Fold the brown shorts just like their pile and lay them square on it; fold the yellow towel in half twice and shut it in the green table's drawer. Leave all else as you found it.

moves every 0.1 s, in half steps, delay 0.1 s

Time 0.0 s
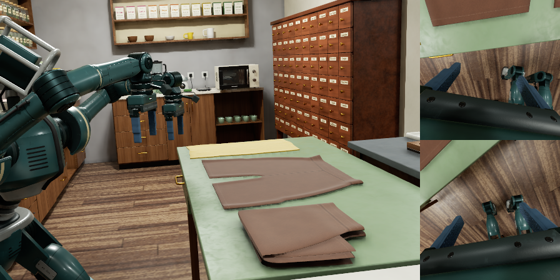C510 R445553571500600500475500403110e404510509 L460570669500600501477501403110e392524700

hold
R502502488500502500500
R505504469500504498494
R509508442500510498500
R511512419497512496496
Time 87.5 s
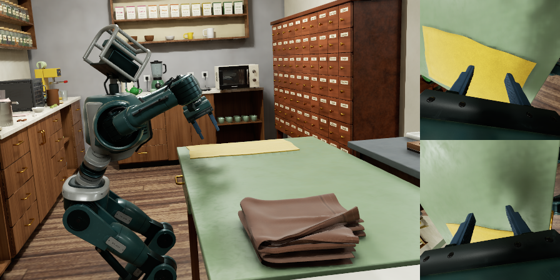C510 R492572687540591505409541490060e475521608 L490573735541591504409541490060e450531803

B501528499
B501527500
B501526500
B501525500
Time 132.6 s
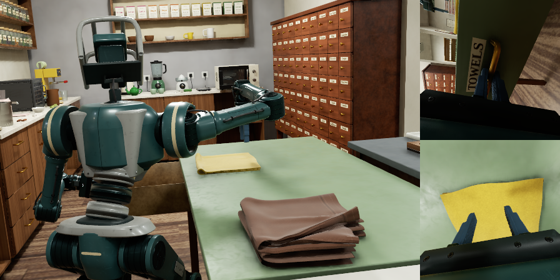C510 R527583696500600500515500401055e546540625 L379632717596524511477597496010e339625637

L504502501
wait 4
L500500500
hold
hold
hold
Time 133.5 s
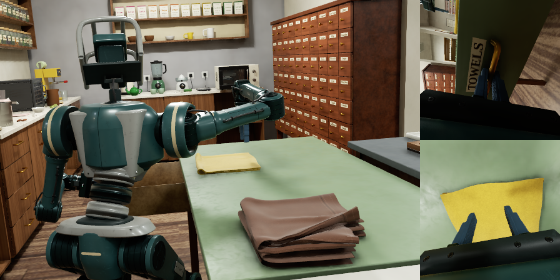C510 R527583697500600500515500401055e546540625 L379632717597524512477597496010e339625637

hold
L500500500500500500524
hold
hold
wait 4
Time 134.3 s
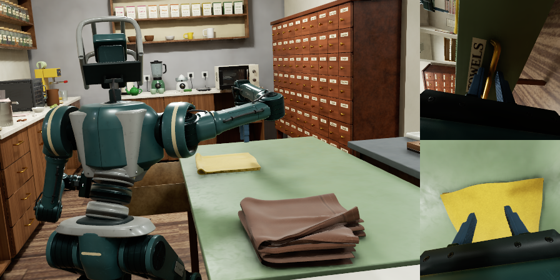C510 R527583697500600500515500401055e546540625 L379632717597524511477597496027e339625637

hold
hold
hold
L480498499501500504500
L461496498497498507506
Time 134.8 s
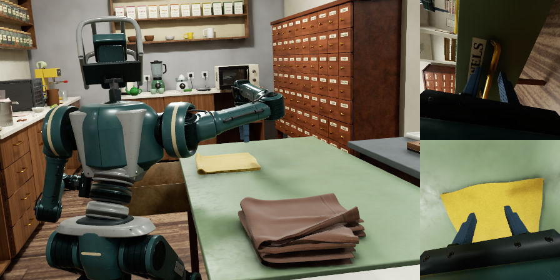C510 R527583697500600500515500401055e546540625 L379632717596524511477597496034e339625637

L461484496492496511500
L474472492486494514505
L487456492481492517500
L493448493477492518500
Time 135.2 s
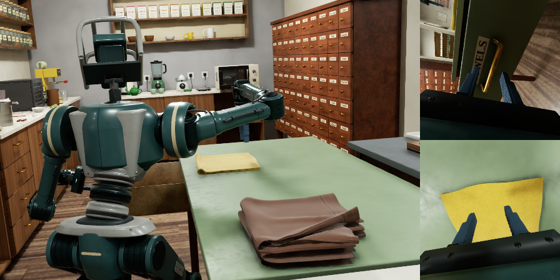C510 R527583697500600500515500401055e546540625 L371627715593533513468594488042e334623636

L497444492477492518500
L499442494477492518503
L501444496479488518500
L504448499481486519500
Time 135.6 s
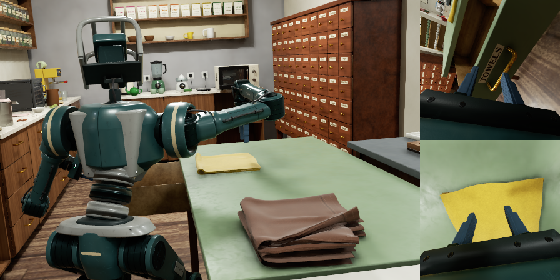C510 R527583697500600500515500401055e546540625 L371617714588546512459587472045e327620639

L510450498481486519500e464472530
L514448498481486519503e461466537
L518450497481486519500e452454540
L524452496481486519500e455450546
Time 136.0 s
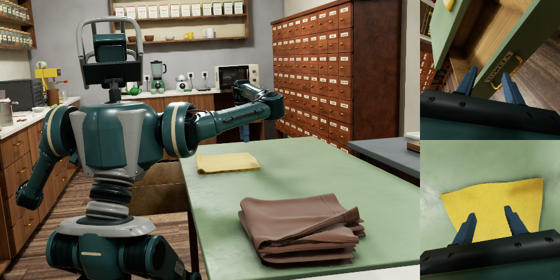C510 R527583697500600500515500401055e546540625 L373605714579560513451575456048e320614646

L528454496481486519500e466450554
L530458495483484519503e473446557
L532462495483482519500e479446558
L536464494485482519500e486442561
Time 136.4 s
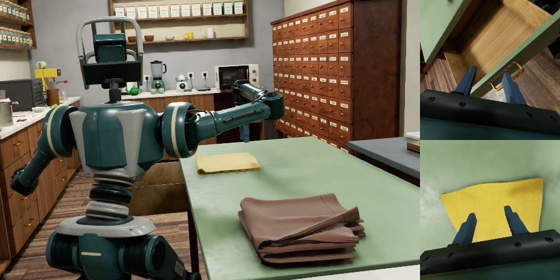C510 R527583697500600500515500401055e546540625 L379594714567574512446559440051e312603657

L542466495487480518500
L550468496487480518500e516446574
L560470494487480518500e527442581
L566472493487480518503e538436583
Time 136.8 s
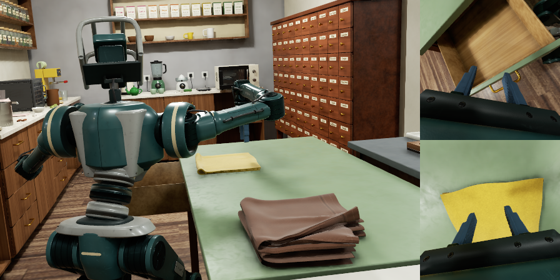C510 R527583697500600500515500401055e546540625 L387588713555582513448546428051e312592671

L573474490487480518500e550434583
L576478492487480518500e559430580
L564484492490484516500e557442562
L548488494494488511500e543458542
